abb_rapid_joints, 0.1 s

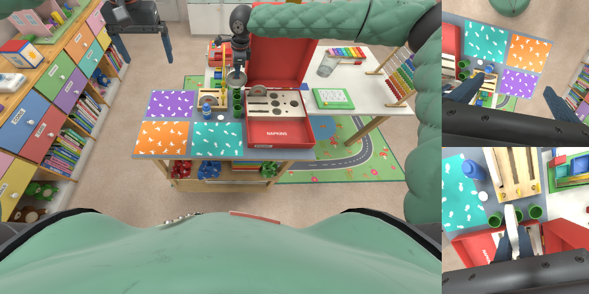R joints 90 34 -100 100 88 -80 158, 779 -69 953, 0 1 -100, 100 -1 0, 12. L joints 92 55 -78 130 -80 100 -105, 578 204 1162, 0 0 -100, 0 100 0, 110. Torso joints 710. Base. Head 0 60. Camera 131 2 1451, 49 0 -87, 0 -100 0
T_ROB_R: MoveAbsJ [90.1,33.5,-100.0,100.5,87.9,-79.7,157.7], vmax, fine, tool0;
T_ROB_R: g_MoveTo 11.9;
T_ROB_L: MoveAbsJ [92.4,55.4,-77.6,129.8,-80.3,100.0,-104.6], vmax, fine, tool0;
T_ROB_L: g_MoveTo 110.0;
Set_torso [710.0];
Set_base [0.0,0.0,0.0];
Set_head [0.0,60.2];

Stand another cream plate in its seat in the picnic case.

T_ROB_R: MoveAbsJ [90.1,38.2,-100.3,103.0,87.5,-79.5,155.7], vmax, fine, tool0;
T_ROB_R: g_MoveTo 8.6;
T_ROB_L: MoveAbsJ [92.3,55.4,-77.6,129.8,-80.4,99.9,-104.6], vmax, fine, tool0;
Set_torso [711.4];
